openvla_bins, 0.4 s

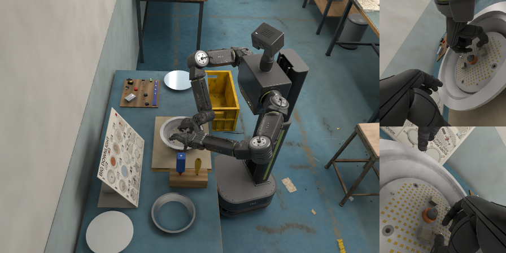R -26 33 1825, -10 59 81, -97 -25 7, 8, tips 14 25 90, 15 55 91, 5 36 62, -8 34 55, -18 33 50. L -57 102 1684, -40 63 67, 51 76 -40, 81, tips 13 10 103, 18 -89 104, 3 -90 105, -11 -90 102, -24 -88 86. Base. Camera 1410, 5 -68 -74

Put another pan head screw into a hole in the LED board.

128 131 131 128 128 128 25 128 128 128 128 128 128 128 128 128 128 128 128 128 128 128 128 128 128 128 128 128 255 128 128 128 128 128 128 128 128 128 128 128 128 128 128 128 128 128 128
